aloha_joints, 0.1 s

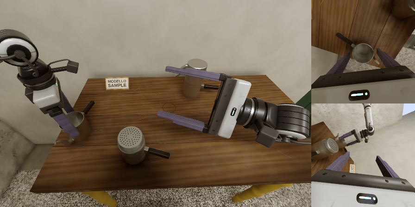R joints 80 70 -99 133 -132 -12 146, 403 -27 239, 34 94 0, 46 -17 87, 106. L joints 119 57 -123 110 -78 78 -12, 430 294 83, 0 0 -100, -86 -51 0, 106. Torso joints 318. Base. Camera 150 0 468, 69 0 -73, 0 -100 0
[2.080, 1.001, -2.148, 1.915, -1.366, 1.356, -0.216, 0.83, 1.402, 1.230, -1.721, 2.328, -2.303, -0.204, 2.553, 0.83, 0.318, 0.000, 0.000, 0.000]

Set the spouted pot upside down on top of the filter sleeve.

[2.043, 1.004, -2.147, 1.920, -1.397, 1.331, -0.207, 0.83, 1.401, 1.230, -1.721, 2.328, -2.304, -0.205, 2.553, 0.83, 0.318, 0.000, 0.000, 0.000]
